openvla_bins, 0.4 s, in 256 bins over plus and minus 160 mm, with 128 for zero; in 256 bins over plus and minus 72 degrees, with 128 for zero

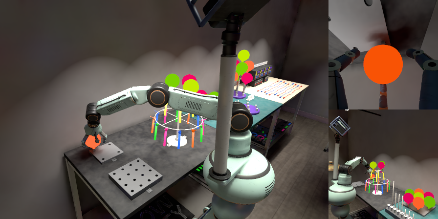R -419 171 1237, -26 63 73, -96 -24 -14, 112, tips 0 -64 146, 55 32 147, -55 32 146. Base. Camera 1579, 4 -91 -42

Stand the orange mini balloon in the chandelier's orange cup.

125 137 136 128 128 127 202 128 128 128 128 128 128 128 128 128 128 128 128
